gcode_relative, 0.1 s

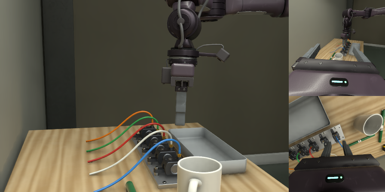R 557 -25 140, 7 12 -99, 37 92 14, 36. L 501 338 318, 35 -93 -7, -93 -34 -16, 110. Base. Camera 844 664 333, -28 -94 -19, -96 28 1

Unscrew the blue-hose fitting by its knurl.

T1 G91 G1 X0.5 Y1.8 Z-9.8 A-1.7 B1.2 C-2.0 S36.2
